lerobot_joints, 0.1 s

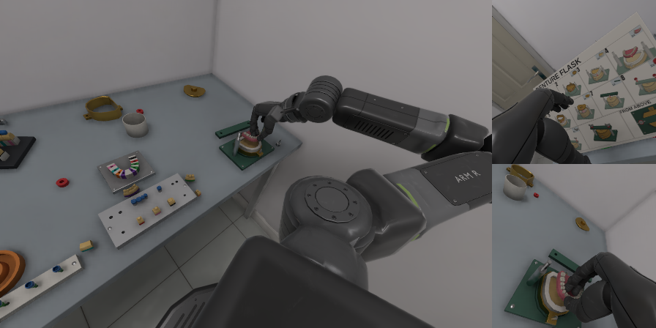R joints 88 137 -76 139 78 -47 35, 278 -498 846, 7 -2 -100, 92 -38 7, 5, tips 15 33 124, 23 53 126, 7 55 125, -10 43 56, -22 42 51. L joints 76 115 -38 141 82 -50 44, 397 362 970, 34 0 -94, -94 0 -34, 96, tips 15 12 123, 21 -106 124, 4 -106 125, -13 -107 122, -28 -104 102. Torso joints 134. Base. Head -60 43. Camera 151 -72 1202, 19 -63 -75, -84 -50 21
{"right_j1.pos": 87.5, "right_j2.pos": 137.0, "right_j3.pos": -75.7, "right_j4.pos": 138.8, "right_j5.pos": 77.8, "right_j6.pos": -47.1, "right_j7.pos": 35.3, "right_grip.pos": 6, "right_thumb_x.pos": 14.5, "right_thumb_y.pos": 33.3, "right_thumb_z.pos": 124.0, "right_index_x.pos": 23.4, "right_index_y.pos": 52.9, "right_index_z.pos": 125.5, "right_middle_x.pos": 6.6, "right_middle_y.pos": 54.6, "right_middle_z.pos": 125.0, "right_ring_x.pos": -10.3, "right_ring_y.pos": 43.0, "right_ring_z.pos": 56.2, "right_little_x.pos": -21.9, "right_little_y.pos": 41.5, "right_little_z.pos": 50.7, "left_j1.pos": 75.7, "left_j2.pos": 115.5, "left_j3.pos": -37.7, "left_j4.pos": 141.2, "left_j5.pos": 81.7, "left_j6.pos": -50.4, "left_j7.pos": 44.5, "left_grip.pos": 100, "left_thumb_x.pos": 15.0, "left_thumb_y.pos": 12.0, "left_thumb_z.pos": 123.1, "left_index_x.pos": 21.1, "left_index_y.pos": -105.6, "left_index_z.pos": 124.2, "left_middle_x.pos": 4.0, "left_middle_y.pos": -106.2, "left_middle_z.pos": 125.3, "left_ring_x.pos": -12.6, "left_ring_y.pos": -106.9, "left_ring_z.pos": 121.5, "left_little_x.pos": -28.1, "left_little_y.pos": -104.4, "left_little_z.pos": 102.2, "t1.pos": 134.3, "forward.pos": 0.0, "left.pos": 0.0, "turn_left.pos": 0.0, "pan.pos": -59.8, "tilt.pos": 42.9}

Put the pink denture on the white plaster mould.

{"right_j1.pos": 87.7, "right_j2.pos": 136.7, "right_j3.pos": -78.4, "right_j4.pos": 139.1, "right_j5.pos": 74.7, "right_j6.pos": -45.6, "right_j7.pos": 36.7, "right_grip.pos": 0, "right_thumb_x.pos": 18.8, "right_thumb_y.pos": 54.1, "right_thumb_z.pos": 116.2, "right_index_x.pos": 21.4, "right_index_y.pos": 42.3, "right_index_z.pos": 121.4, "right_middle_x.pos": 5.4, "right_middle_y.pos": 44.9, "right_middle_z.pos": 120.2, "right_ring_x.pos": -10.6, "right_ring_y.pos": 42.5, "right_ring_z.pos": 56.0, "right_little_x.pos": -21.5, "right_little_y.pos": 41.6, "right_little_z.pos": 50.6, "left_j1.pos": 75.8, "left_j2.pos": 115.6, "left_j3.pos": -37.8, "left_j4.pos": 141.2, "left_j5.pos": 81.8, "left_j6.pos": -50.4, "left_j7.pos": 44.5, "left_grip.pos": 100, "left_thumb_x.pos": 15.0, "left_thumb_y.pos": 11.9, "left_thumb_z.pos": 123.1, "left_index_x.pos": 21.1, "left_index_y.pos": -105.6, "left_index_z.pos": 124.2, "left_middle_x.pos": 4.0, "left_middle_y.pos": -106.2, "left_middle_z.pos": 125.3, "left_ring_x.pos": -12.6, "left_ring_y.pos": -106.9, "left_ring_z.pos": 121.5, "left_little_x.pos": -28.2, "left_little_y.pos": -104.4, "left_little_z.pos": 102.2, "t1.pos": 134.4, "forward.pos": 0.0, "left.pos": 0.1, "turn_left.pos": 0.0, "pan.pos": -59.8, "tilt.pos": 42.9}
